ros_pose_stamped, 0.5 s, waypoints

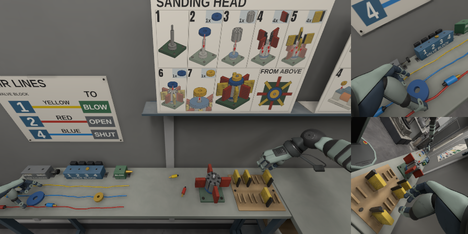R 544 -383 109, 13 1 -99, 0 100 1, 20, tips 13 23 105, 20 56 105, 5 55 105, -8 34 55. L 473 587 32, 1 -41 -91, -100 1 -1, 50, tips 12 3 105, 13 -82 106, 5 -36 62, -8 -33 55. Base. Head 0 35. Camera 142 0 653, 82 0 -57, 0 -100 0
right_pose: {position: {x: 0.5442, y: -0.3830, z: 0.1085}, orientation: {x: 0.002, y: 0.998, z: 0.003, w: 0.063}}
right_gripper: {position: 0.0200}
right_thumb: {thumb_x: 0.0130, thumb_y: 0.0229, thumb_z: 0.1047}
right_index: {index_x: 0.0203, index_y: 0.0558, index_z: 0.1050}
right_middle: {middle_x: 0.0053, middle_y: 0.0553, middle_z: 0.1051}
right_ring: {ring_x: -0.0084, ring_y: 0.0339, ring_z: 0.0550}
left_pose: {position: {x: 0.4729, y: 0.5873, z: 0.0319}, orientation: {x: 0.689, y: -0.694, z: 0.151, w: 0.144}}
left_gripper: {position: 0.0498}
left_thumb: {thumb_x: 0.0125, thumb_y: 0.0032, thumb_z: 0.1046}
left_index: {index_x: 0.0131, index_y: -0.0821, index_z: 0.1055}
left_middle: {middle_x: 0.0051, middle_y: -0.0363, middle_z: 0.0620}
left_ring: {ring_x: -0.0082, ring_y: -0.0335, ring_z: 0.0555}
base: {forward: 0.0000, left: 0.0000, turn_left: 0.000}
head: {pan: -0.002, tilt: 0.609}

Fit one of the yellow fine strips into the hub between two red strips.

right_pose: {position: {x: 0.5566, y: -0.4163, z: 0.0830}, orientation: {x: 0.002, y: 0.996, z: 0.001, w: 0.085}}
right_gripper: {position: 0.0202}
right_thumb: {thumb_x: 0.0131, thumb_y: 0.0230, thumb_z: 0.1048}
right_ring: {ring_x: -0.0084, ring_y: 0.0339, ring_z: 0.0551}
left_pose: {position: {x: 0.4730, y: 0.5873, z: 0.0318}, orientation: {x: 0.689, y: -0.694, z: 0.151, w: 0.145}}
left_thumb: {thumb_x: 0.0123, thumb_y: 0.0032, thumb_z: 0.1046}
left_index: {index_x: 0.0131, index_y: -0.0820, index_z: 0.1055}
left_middle: {middle_x: 0.0051, middle_y: -0.0364, middle_z: 0.0615}
left_ring: {ring_x: -0.0082, ring_y: -0.0335, ring_z: 0.0556}
base: {forward: -0.0003, left: 0.0000, turn_left: 0.000}
